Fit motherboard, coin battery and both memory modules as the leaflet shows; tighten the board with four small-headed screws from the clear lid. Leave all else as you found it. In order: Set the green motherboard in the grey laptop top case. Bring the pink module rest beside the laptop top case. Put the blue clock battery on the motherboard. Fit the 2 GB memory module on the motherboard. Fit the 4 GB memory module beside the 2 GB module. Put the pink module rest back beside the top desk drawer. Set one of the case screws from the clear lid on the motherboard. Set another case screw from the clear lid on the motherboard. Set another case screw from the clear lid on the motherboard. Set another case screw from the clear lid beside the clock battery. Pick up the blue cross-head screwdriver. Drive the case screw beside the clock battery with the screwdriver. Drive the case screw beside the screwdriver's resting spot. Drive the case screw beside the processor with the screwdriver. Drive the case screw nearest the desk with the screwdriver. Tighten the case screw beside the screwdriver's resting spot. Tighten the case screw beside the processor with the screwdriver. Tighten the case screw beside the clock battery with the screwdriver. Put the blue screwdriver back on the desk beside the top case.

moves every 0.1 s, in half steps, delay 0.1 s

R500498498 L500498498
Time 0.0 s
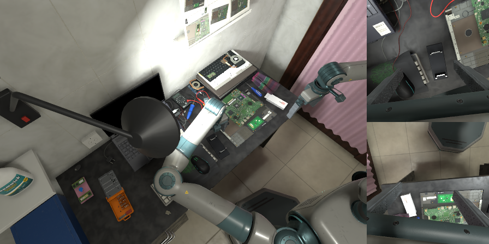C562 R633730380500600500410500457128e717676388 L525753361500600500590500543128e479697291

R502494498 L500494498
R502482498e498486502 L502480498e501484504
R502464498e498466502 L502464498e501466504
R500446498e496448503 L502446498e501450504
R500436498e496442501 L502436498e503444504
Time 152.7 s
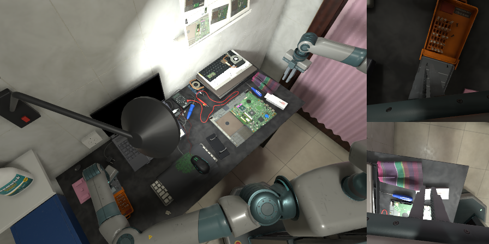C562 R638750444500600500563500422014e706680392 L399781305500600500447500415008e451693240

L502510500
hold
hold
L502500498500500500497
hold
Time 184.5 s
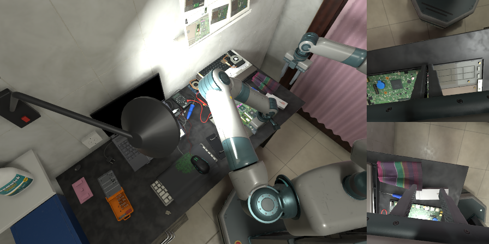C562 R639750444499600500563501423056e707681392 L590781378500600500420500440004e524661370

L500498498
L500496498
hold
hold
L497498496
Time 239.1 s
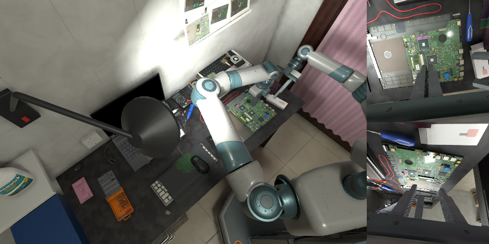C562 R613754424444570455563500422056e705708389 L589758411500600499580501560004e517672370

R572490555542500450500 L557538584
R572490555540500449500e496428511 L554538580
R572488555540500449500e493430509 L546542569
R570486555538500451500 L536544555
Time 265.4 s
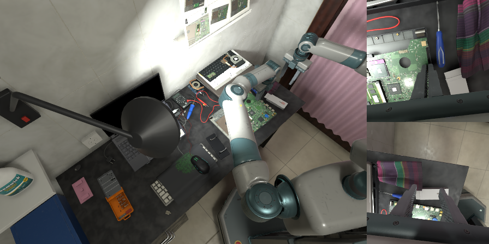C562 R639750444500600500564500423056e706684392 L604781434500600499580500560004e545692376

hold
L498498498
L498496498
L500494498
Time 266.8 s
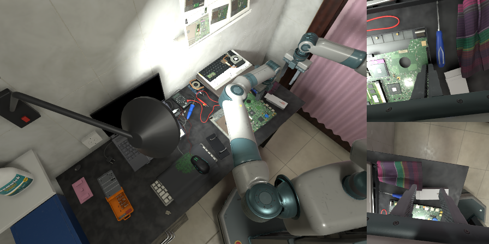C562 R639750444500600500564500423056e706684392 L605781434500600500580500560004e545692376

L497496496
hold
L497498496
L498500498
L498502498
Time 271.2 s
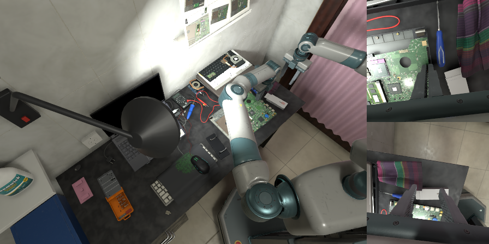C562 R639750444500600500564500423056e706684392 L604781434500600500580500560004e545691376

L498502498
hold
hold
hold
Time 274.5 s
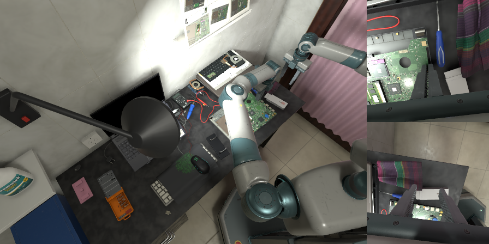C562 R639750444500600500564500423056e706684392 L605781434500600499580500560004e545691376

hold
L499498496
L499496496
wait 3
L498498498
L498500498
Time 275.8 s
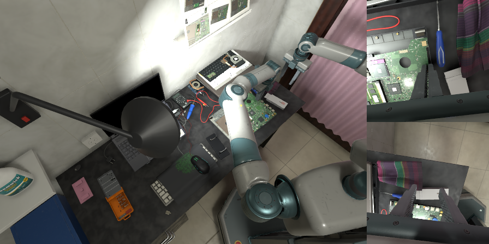C562 R639750444500600500564500423056e706684392 L605781434500600499580500560004e546691376

hold
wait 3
L498500498
L498502498
L499502496
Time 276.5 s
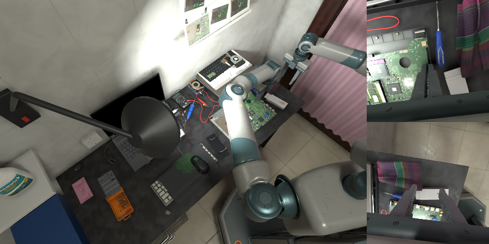C562 R639750444500600500564500423056e706684392 L605781434500600499580500560004e546691376

hold
hold
L499498496
L499496496
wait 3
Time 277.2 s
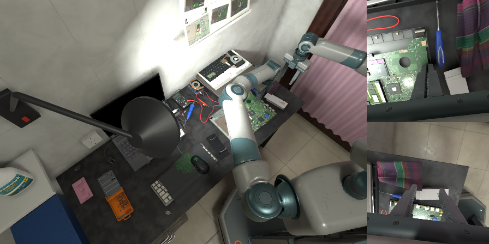C562 R639750444500600500564500423056e706684392 L605781434500600500580500560004e545691376

L498498498
L498500498
L500502498
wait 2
L499498496
L499496496
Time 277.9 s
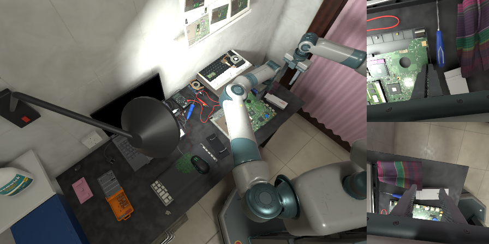C562 R639750444500600500564500423056e706684392 L605781434500600499580500560004e546691376

hold
hold
hold
L498498498
L498500498
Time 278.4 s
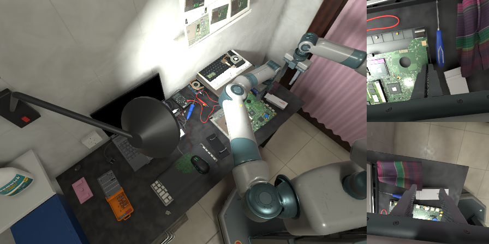C562 R639750444500600500564500423056e706684392 L605781434500600500580500560004e545691376

L500502498
hold
L499500496
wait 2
L499498496
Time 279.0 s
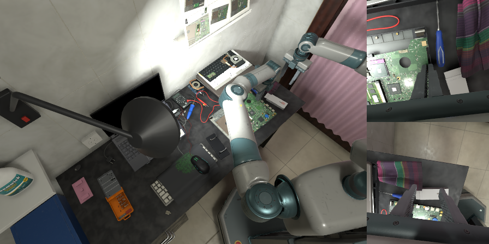C562 R639750444500600500564500423056e706684392 L605781434500600500580500560004e545691376

L499496496
L498496498
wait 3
L497500496
L497502496
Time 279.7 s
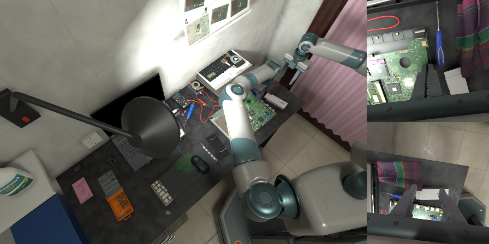C562 R639750444500600500564500423056e706684392 L605781434500600499580500560004e545691376

hold
hold
L498498498
L498496498
hold
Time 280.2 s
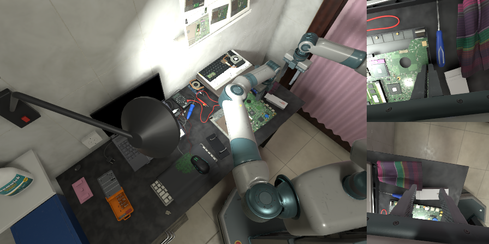C562 R639750444500600500564500423056e706684392 L605781434500600500580500560004e545692376

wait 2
L500498498
L500500498
L500502498
hold
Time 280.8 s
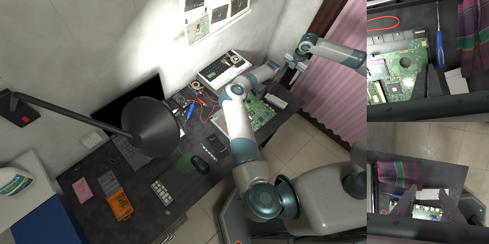C562 R639750444500600500564500423056e706684392 L605781434500600499580500560004e545692376

hold
L497500496502488500490
L497500496502476500500
L497502494500468500500e504500499
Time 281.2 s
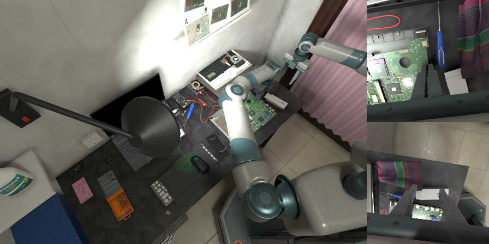C562 R639750444500600500564500423056e706684392 L605781434500600500578500563004e545692376

L497502494500468500500
L497504496500478500500
L497504496500492500500
L500504498500512500500
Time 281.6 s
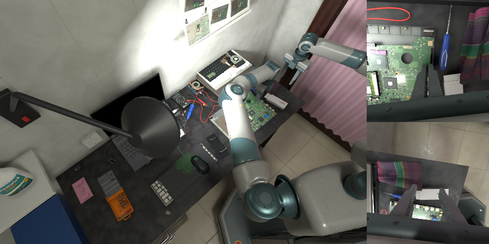C562 R639750444500600500564500423056e706684392 L604781434500600500566500575004e545691376

L500504498500528500500
L500504500500540500500
L502504500500542500500
L500504498500530500500
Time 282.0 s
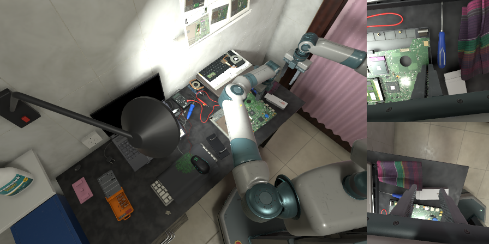C562 R639750444500600500564500423056e706684392 L605781434500600500578500563004e545691376

L500502498
hold
L499500496
hold
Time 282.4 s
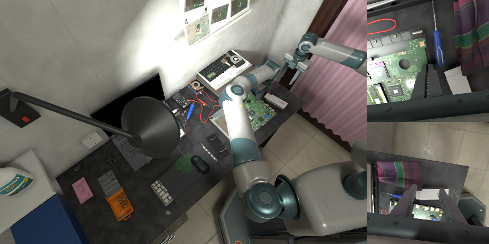C562 R639750444500600500564500423056e706684392 L605781434500600500584500555004e546692376

hold
L499498496500500500509
hold
hold
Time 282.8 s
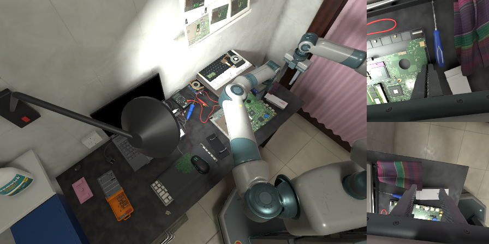C562 R639750444500600500564500423056e706684392 L605781434500600500584500555004e545692376

L498498498500500500510
L498498498500500500505
L498498498500500500497
hold
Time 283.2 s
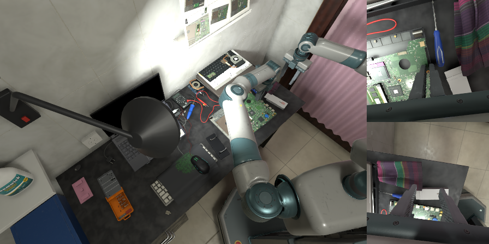C562 R639750444500600500564500423056e706684392 L605781434500600500583500555009e546692376

hold
L499498496500500500497
hold
L500498498500500500503
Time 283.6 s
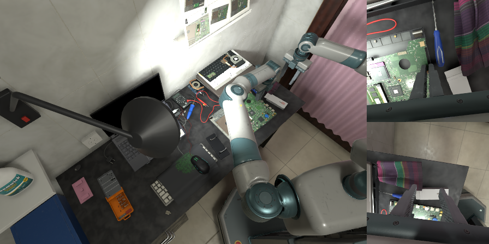C562 R639750444500600500564500423056e706684392 L605781434500600500583500555006e546692376

hold
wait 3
L497496496
L497492496
L497484496
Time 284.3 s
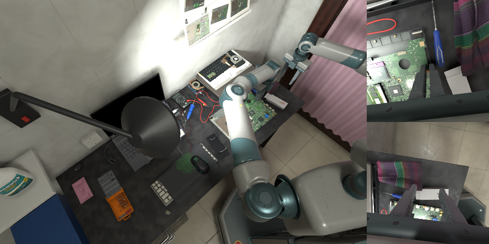C562 R639750444500600500564500423056e706684392 L605781434500600499584500555009e546692376

L500476498
L500470498
L498468498e500482500
L497470496e500484500
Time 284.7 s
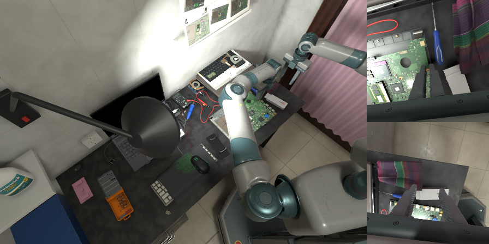C562 R639750444500600500564500423056e706684392 L605778434500600500584500555009e545690376

L498476498e504486499
hold
hold
hold
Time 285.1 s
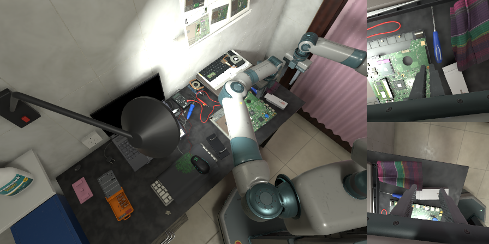C562 R639750444500600500564500423056e706683392 L605774434500600500583500555009e545686376

hold
hold
L485492482500504500500
L470488465500506500506
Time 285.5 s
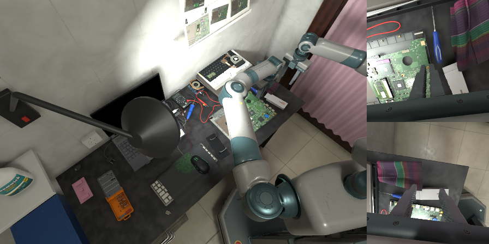C562 R639750444500600500564500423056e706684392 L605774434500600500584500555009e545687376

L441480437502510500500
L420474414500514500504
Re494502503 L401468395500518498500e362462467
L395466386498518498504e363458457
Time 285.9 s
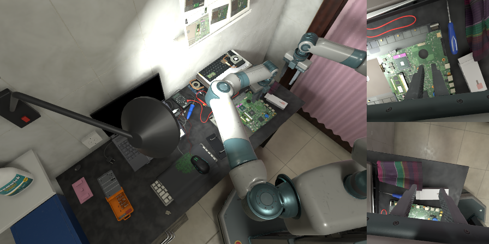C562 R639750444500600500564500423056e706684392 L594771423500600501587500549019e530683374

L393464382498520500500
L393462382498520500505
L392466381498520500500
L390466381496520501504
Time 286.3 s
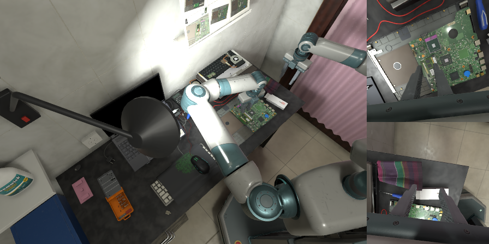C562 R639750444500600500564500423056e706683392 L575765402500600501593499538028e505675365

L390466381496520501500e386474416
L391464383496520501505
L391466383498520500500
L387470385498522500500
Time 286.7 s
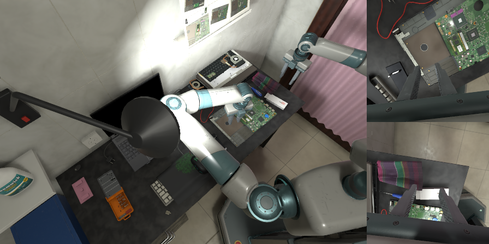C562 R638750444500600500564500423056e706683392 L556759381501600501597499526037e483670349

L380478393498528500500
L371484400496534501500e400502357
L364492408496538503500e406506344
L361496412498542502500
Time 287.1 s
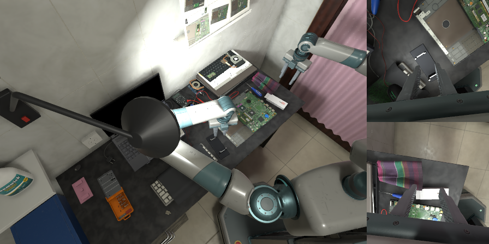C562 R638750444500600500564500423056e706683392 L534755363501600501600499508037e463670325

L357498413498544502500
L355498413498544502500
L355498413498544500500
L356498415498544502500
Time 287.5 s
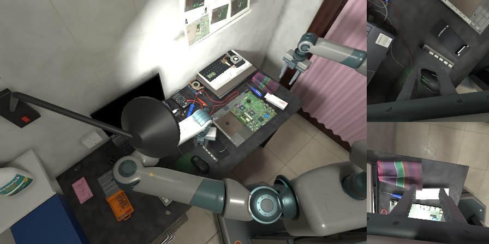C562 R638750444500600500564500423056e706683392 L508755347501600500598499481037e449674292

L356498415498544502500
L356500415498546502500
L355500413498546502500
L355500413498544502500e527544361
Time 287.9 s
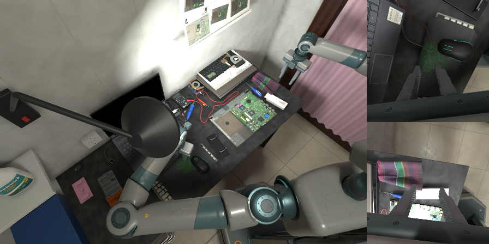C562 R638750444500600500564500423056e706683392 L482755333501600500589499455037e446683258

L355498413500544502500e533546375
L356498415500544502500e535542395
L356498415500544502500e532532417
L356500417498544502500e528524436
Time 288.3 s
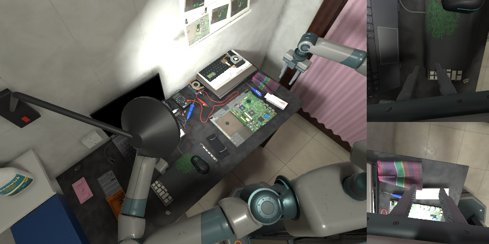C562 R638750444500600500564500423056e706683392 L457755318501600500574499432037e452691234

L356506431499542504500e518510460
L358512453499540504500e504498489
L361524483499538504500e490490522
Re496506501 L364532509500536502500e477484553
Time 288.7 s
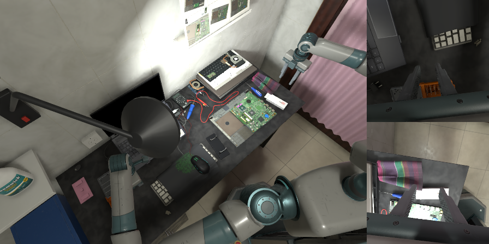C562 R638750444500600500564500423056e706683392 L431757307501600500554499416037e456694225

L364538525500534502500e468476576
L365540531501532504500e465470591
L366540533501532504500e467466603
L372542532501530504500
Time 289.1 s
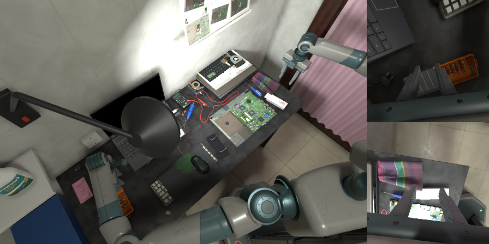C562 R638750444500600500564500423056e706684392 L407764311502600500535499406037e451691236

L387544528501526504500
L408544522501520506500
L439536512501512506500
L466528506501506506500
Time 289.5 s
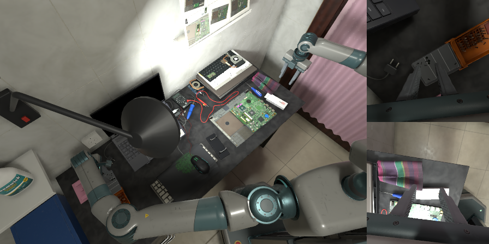C562 R638750444500600500564500423056e706684392 L389773316502600500521499402037e447685256

L486514500
hold
hold
hold
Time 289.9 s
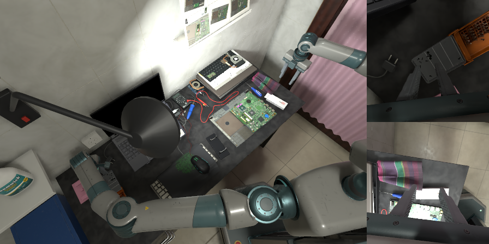C562 R638750444500600500564500423056e706684392 L385776316500600500519500402037e446685261

hold
hold
L504498499
L506496501
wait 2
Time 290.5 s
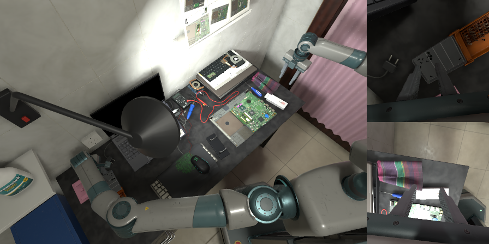C562 R638750444500600500564500423056e706684392 L386776317500600500519500402037e446685261

hold
L500502498500504500487
L493508497500508500474
L491512497500510500500
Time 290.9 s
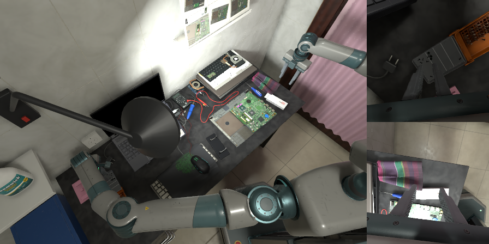C562 R638750444500600500564500423056e706684392 L386776317500600500518500402011e446685261

L491512497500510500500
L493506497
L497500496500504500500
hold
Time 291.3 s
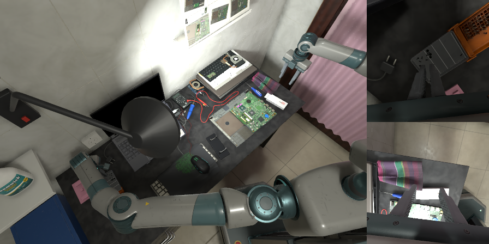C562 R638750444500600500564500423056e706684392 L384779317500600500513500401011e446685264

hold
hold
L504504499
L504512499
L504518497
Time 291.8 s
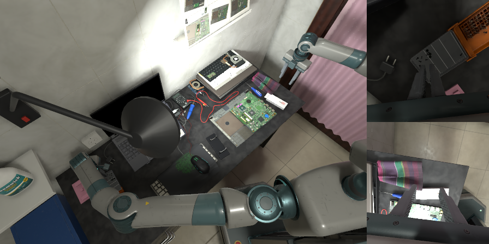C562 R638750444500600500564500423056e706684392 L384779317500600500512500401011e446685264

L502520498
L504516497
L502510498
hold
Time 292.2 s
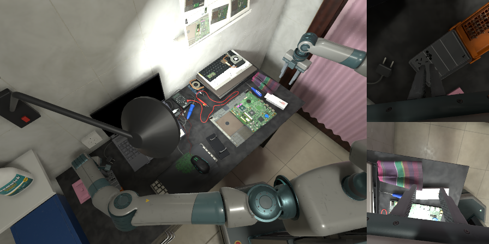C562 R638750444500600500564500423056e706684392 L384783317500600500512500401011e446685266

hold
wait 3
L504496499
L508496499
L512496500
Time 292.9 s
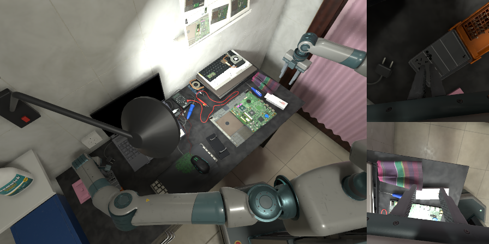C562 R638750444500600500564500423056e706684392 L384783317500600500512500401011e446686266

L514496500
L514496500
L512496500
hold
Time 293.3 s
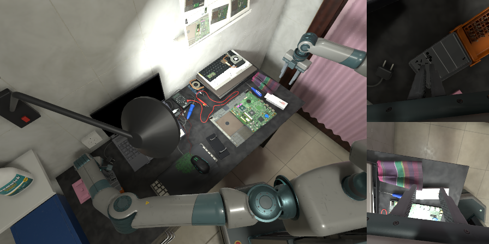C562 R638750444500600500564500423056e706684392 L386783317500600500512500401011e446685264

hold
hold
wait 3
L498496498
L496496499
